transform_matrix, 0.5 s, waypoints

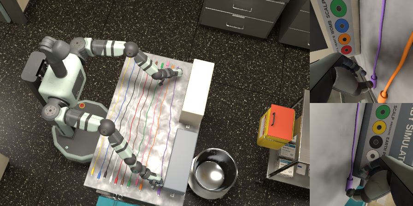R 706 -396 30, 34 -61 -71, 88 47 2, 23, tips 12 14 105, 13 63 106, 5 37 63, -9 34 56. L 648 380 29, -6 70 -71, -100 -7 1, 8, tips 13 -25 104, 13 -53 105, 5 -37 63, -9 -34 56. Base. Camera 715 -696 2026, -7 38 -92, 97 25 2
right matrix: -0.324 0.882 0.343 0.706 0.636 0.471 -0.611 -0.396 -0.700 0.020 -0.714 0.030; gripper: 0.023; thumb: 0.012 0.014 0.105; index: 0.013 0.063 0.106; middle: 0.005 0.037 0.063; ring: -0.009 0.034 0.056
left matrix: 0.045 -0.997 -0.057 0.648 -0.709 -0.072 0.702 0.380 -0.704 0.009 -0.710 0.029; gripper: 0.008; thumb: 0.013 -0.025 0.104; index: 0.013 -0.053 0.105; middle: 0.005 -0.037 0.063; ring: -0.009 -0.034 0.056
base: 0.000 0.000 0.000

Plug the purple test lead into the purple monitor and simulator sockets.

right matrix: -0.322 0.882 0.345 0.707 0.635 0.471 -0.612 -0.396 -0.702 0.022 -0.712 0.011; thumb: 0.012 0.014 0.104; index: 0.012 0.065 0.105; middle: 0.006 0.037 0.062; ring: -0.008 0.034 0.056
left matrix: 0.063 -0.995 -0.074 0.648 -0.707 -0.096 0.700 0.380 -0.704 0.008 -0.710 0.011; index: 0.013 -0.054 0.105; ring: -0.009 -0.034 0.055
